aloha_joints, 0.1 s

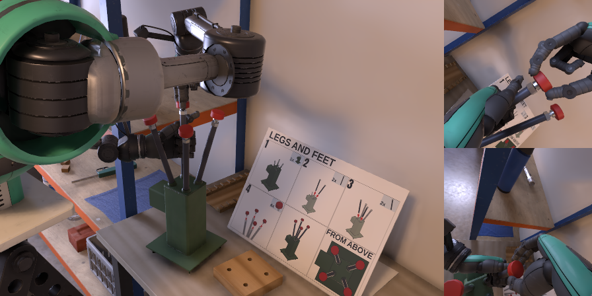R joints 83 11 -90 72 77 -62 17, 513 84 391, -15 -14 -98, 67 71 -21, 24, tips 15 27 124, 24 66 125, 6 67 125, -10 41 58, -21 40 53. L joints 27 36 -66 80 51 25 97, 507 18 316, 23 -96 15, -96 -20 19, 0, tips 64 -98 78, 23 -43 56, 5 -45 53, -12 -44 53, -28 -41 61. Torso joints 439. Base. Camera -284 -741 897, 66 58 -48, 66 -75 1
[0.474, 0.622, -1.152, 1.402, 0.897, 0.434, 1.685, 0.00, 0.064, -0.098, 0.078, 0.023, -0.043, 0.056, 0.005, -0.045, 0.053, -0.012, -0.044, 0.053, -0.028, -0.041, 0.061, 1.442, 0.191, -1.567, 1.264, 1.340, -1.085, 0.293, 0.25, 0.015, 0.027, 0.124, 0.024, 0.066, 0.125, 0.006, 0.067, 0.125, -0.010, 0.041, 0.058, -0.021, 0.040, 0.053, 0.439, 0.000, 0.000, 0.000]

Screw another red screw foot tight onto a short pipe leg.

[0.454, 0.625, -1.127, 1.425, 0.910, 0.399, 1.643, 0.00, 0.065, -0.095, 0.080, 0.023, -0.045, 0.056, 0.005, -0.047, 0.053, -0.012, -0.045, 0.051, -0.028, -0.042, 0.060, 1.495, 0.124, -1.650, 1.322, 1.093, -1.246, 0.940, 0.10, 0.015, 0.033, 0.123, 0.023, 0.065, 0.125, 0.006, 0.063, 0.124, -0.010, 0.042, 0.057, -0.021, 0.041, 0.052, 0.439, 0.000, 0.000, 0.000]
